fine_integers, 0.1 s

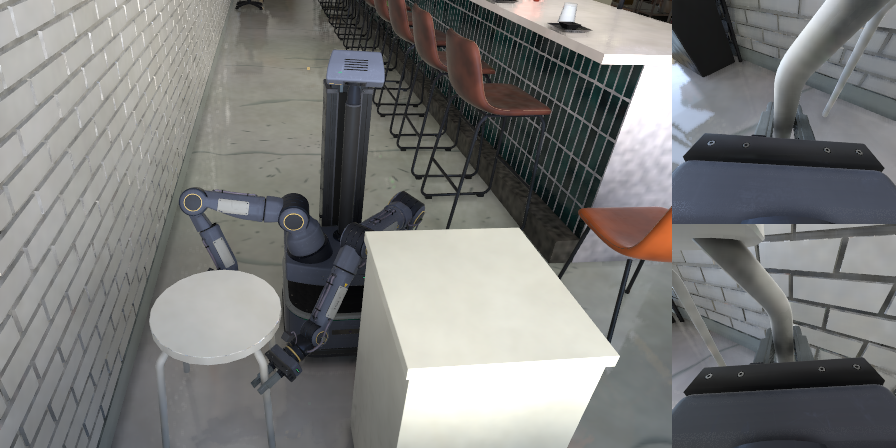R 279 -599 347, 51 -85 -9, -85 -52 9, 24. L 588 -329 320, 55 -76 -35, -83 -56 -8, 24. Camera 1589 -288 1504, -84 13 -53, 12 99 5
27878,-59885,34720,17041,-8596,14687,2367,58783,-32943,31997,19565,-11121,14220,2366

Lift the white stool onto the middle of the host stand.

27887,-59944,37220,16993,-8517,14694,0,58841,-32863,34687,19508,-11221,14374,0
